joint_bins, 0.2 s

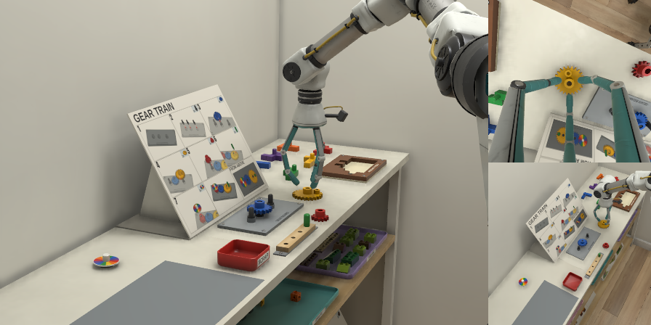R joints 15 112 -58 81 126 -52 -86, 221 -820 41, 0 0 -100, 63 78 0, 40, tips 0 -26 199, 23 13 200, -23 13 200. Torso joints 311. Base. Camera 521 1067 611, -7 -96 -26, -100 7 0

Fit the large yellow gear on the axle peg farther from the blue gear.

128 125 127 127 127 130 129 58 128 128 128 128 128 128 128 128 128 128 128 128 128
